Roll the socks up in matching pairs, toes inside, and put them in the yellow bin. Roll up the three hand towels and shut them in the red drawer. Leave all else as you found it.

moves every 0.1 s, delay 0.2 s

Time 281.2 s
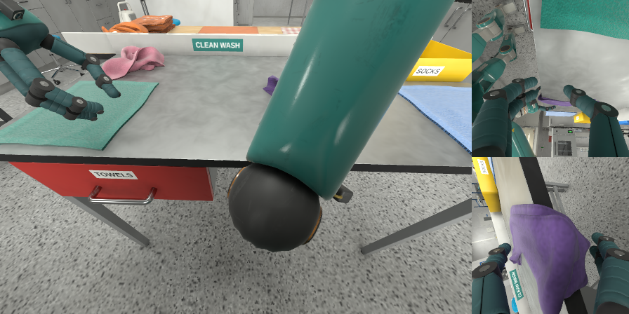C548 R534564307542556572472583452126t500428645i512572647m488571647e540471297 L445534312557582498504500600041t500529646i512472647m488472647e381465248 E490548

R502502504e499498500
hold
R500500501
hold
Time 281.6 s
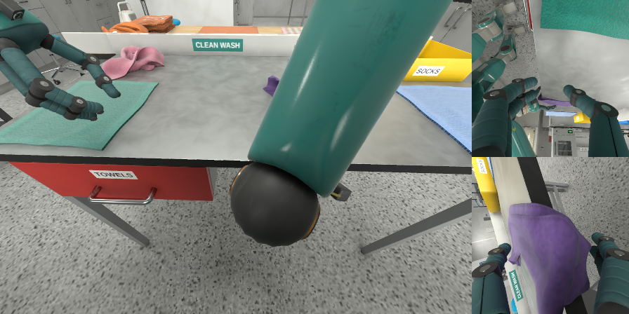C548 R534565308542556572472583451126t500427645i512572647m488571647e540471297 L445534312557582498504500600041t500529646i512472647m488472647e381465248 E490548

hold
R500498501t500505500i500496500m500496500
R500496501t500513500i500489500m500488500
R500496500i500489500
R500496499t500509500i500490500m500489500
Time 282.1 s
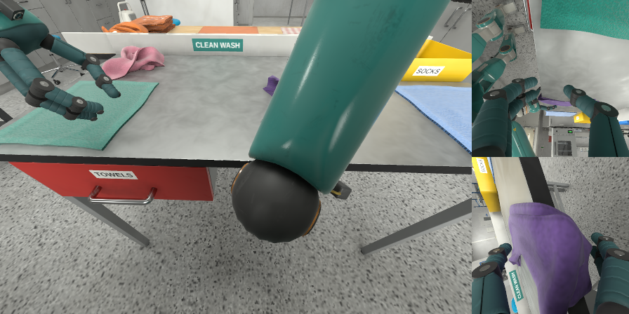C548 R534565309542556572472583452125t500428646i512571647m488571647e539471297 L445534312557582498504500600041t500529646i512472647m488472647e381465248 E490548

R499496499t500505500i500490500m500489500
R499497499t500505500i500489500m500489500
R499498499t500505500i500490500m500489500
R499498498t500506500i500489500m500489500
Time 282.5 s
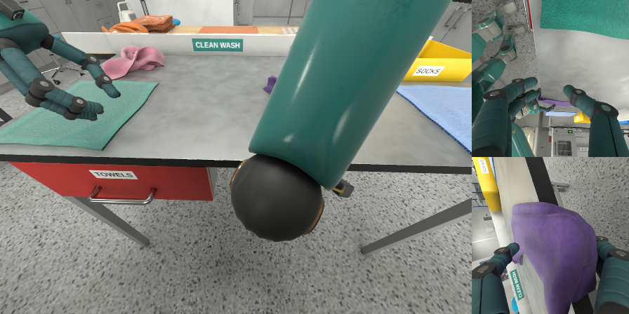C548 R534563308542556572472583451099t500441646i512558647m488556647e540470297 L445534312557582498504500600041t500529646i512472647m488472647e381465248 E490548

R499498496t500507500i500489500m500489500
R499499494t500508500i500489500m500489500
R498499492t500509500i500489500m500488500
R498500491t500509500i500488500m500488500
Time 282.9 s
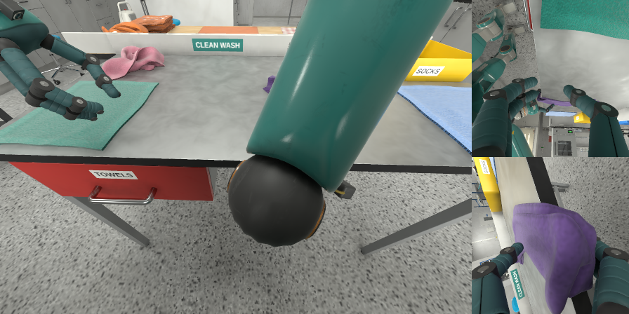C548 R533562307542556572472583452076t500449646i512543647m488542647e539469297 L445534312557582498504500600041t500529646i512472647m488472647e381465248 E490548

R498500491t500509500i500488500m500488500
R498499492t500508500i500488500m500494500
R498499493t500511500i500494500m500494500
R498499494t500512500i500495500m500496500
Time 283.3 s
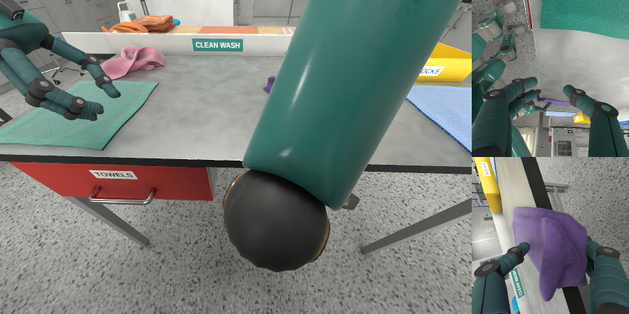C548 R533562303542556572472583452052t500460646i512530647m488528647e538470296 L445534312557582498504500600041t500529646i512472647m488472647e381465248 E490548

R498498494t500512500
R498498494t500503499i500494499m500496499
R498498494t500504499i500499499m500499499
R498498494t500504499i500498499m500498499
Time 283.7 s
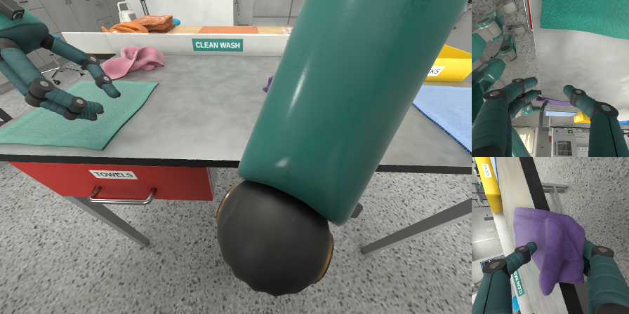C548 R532561301542556572472583452036t500471646i512524647m488524647e537471296 L445534312557582498504500600041t500529646i512472647m488472647e381465248 E490548

R498497495t500507499i500497499m500495499
R498497495t500509498i500494499m500492498
R498497495t500508498i500494499m500491498
R498497495t500500501i500503501m500499500
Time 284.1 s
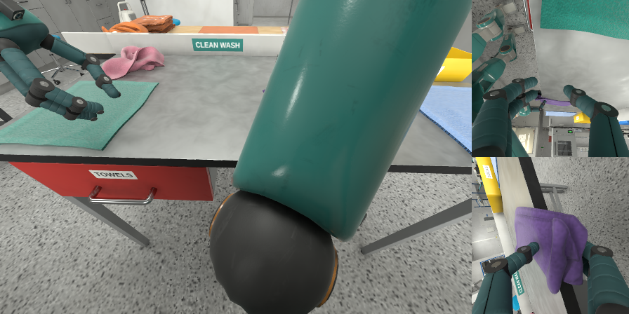C548 R531560298542556572472583452030t500475645i512521646m488524647e536471296 L445534312557582498504500600041t500529646i512472647m488472647e381465248 E490548

R498496496
R499497496t500496502
R499497496t500498500
R499497496
